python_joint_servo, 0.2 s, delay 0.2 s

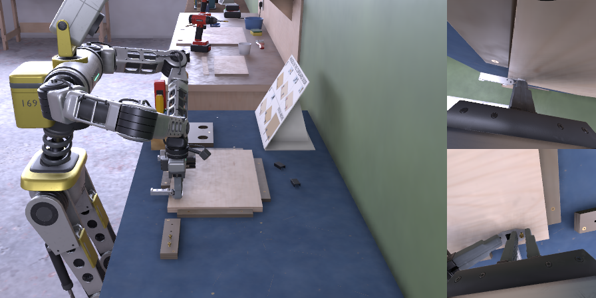R joints 94 44 -117 119 -99 68 -102, 358 -161 888, 0 0 -100, -2 -100 0, 16. L joints 85 19 -126 104 119 6 137, 359 -106 885, 5 -86 -51, 100 6 0, 0. Torso joints 445. Base. Camera 419 -1593 1647, 5 92 -40, 100 -5 1
right.servo_j([1.648, 0.760, -2.036, 2.080, -1.730, 1.189, -1.780])
right.gripper.move(0.016)
left.servo_j([1.480, 0.336, -2.201, 1.811, 2.075, 0.099, 2.397])
left.gripper.move(0.000)
torso.move(0.445)
base.move(0.000, 0.000, 0.000)

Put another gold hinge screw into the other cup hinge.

right.servo_j([1.713, 0.835, -2.008, 2.128, -1.667, 1.243, -1.830])
left.servo_j([1.482, 0.332, -2.204, 1.808, 2.079, 0.101, 2.397])
